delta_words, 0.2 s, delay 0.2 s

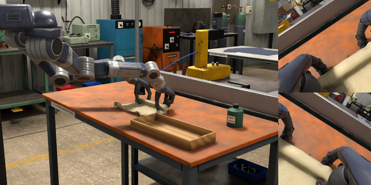R 111 484 1706, -10 98 15, 76 -2 65, 32, tips 15 23 124, 24 67 126, 7 71 125, -10 40 66, -21 39 60. L 21 484 1825, 10 99 -14, -84 1 -54, 34, tips 15 -22 125, 24 -69 125, 7 -72 125, -10 -40 66, -21 -39 59. Base. Camera 499, 0 23 97, 100 0 0

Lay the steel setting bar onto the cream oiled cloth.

R left 1 down 2 near 1 tipaway 0 close 20t500506500i499499499m499494500r500500500l500500500 L down 1 tipaway 0 close 21t500493500i500509501m500507501r500500499l500500500 B500500500
